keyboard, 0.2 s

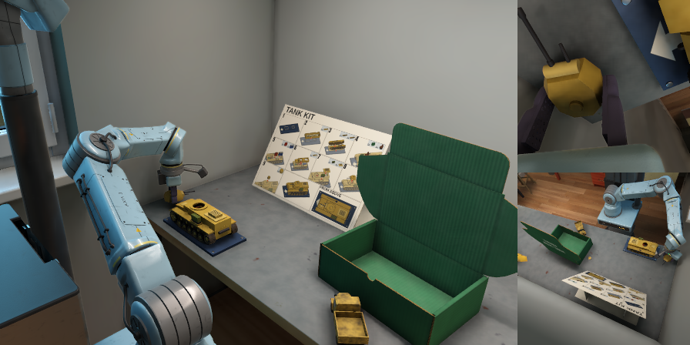R -252 625 1187, -1 100 0, 33 1 -94, 49. Camera 663, 1 41 91, 100 -1 0

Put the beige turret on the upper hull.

> d5 r25 s4 q6 x3
